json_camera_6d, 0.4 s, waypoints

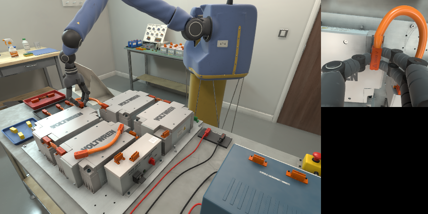R -470 -27 1070, 3 88 48, 57 -41 72, 13, tips 0 -16 176, 15 20 178, -15 18 178. Base. Camera 538, 0 -87 -50
{"arm": {"position": [-0.470, -0.027, 1.070], "rotation": [-0.824, -0.251, 0.508, 0.566, -0.407, 0.717], "gripper": 0.013, "thumb": [0.000, -0.016, 0.176], "index": [0.015, 0.020, 0.178], "middle": [-0.015, 0.018, 0.178]}, "base": [0.000, 0.000, 0.000]}

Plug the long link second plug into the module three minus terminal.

{"arm": {"position": [-0.471, -0.023, 1.079], "rotation": [-0.836, -0.267, 0.480, 0.548, -0.343, 0.763], "gripper": 0.000, "thumb": [0.000, 0.004, 0.167], "index": [0.015, 0.000, 0.170], "middle": [-0.015, 0.001, 0.171]}, "base": [0.000, 0.000, 0.000]}
